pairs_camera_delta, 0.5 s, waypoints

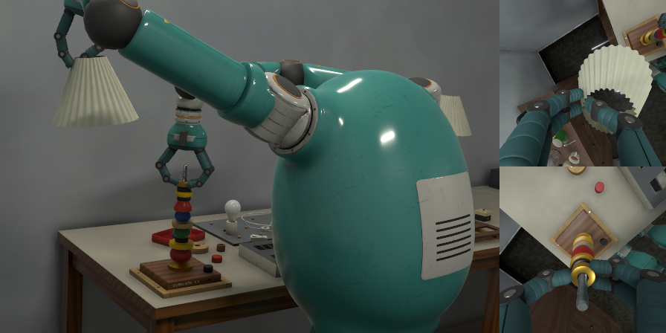R -148 46 1661, -8 98 20, 99 10 -13, 20, tips 0 -20 129, 12 16 130, -12 17 130. L -341 -207 1432, -28 95 16, 96 26 14, 0, tips 0 8 145, 12 -7 147, -12 -6 147. Base. Camera 601, 7 -98 -19

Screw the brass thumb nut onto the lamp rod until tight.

R: position x=+1 y=+0 z=-1 rotation rx=-5.1 ry=+66.8 rz=+13.3 grip=-15 thumb thumb_x=+0 thumb_y=+14 thumb_z=-7 index index_x=+0 index_y=-12 index_z=-6 middle middle_x=+0 middle_y=-13 middle_z=-6 | L: position x=+0 y=+0 z=+1 thumb thumb_x=+0 thumb_y=-7 thumb_z=-4 index index_x=+0 index_y=+5 index_z=-2 middle middle_x=+0 middle_y=+6 middle_z=-2
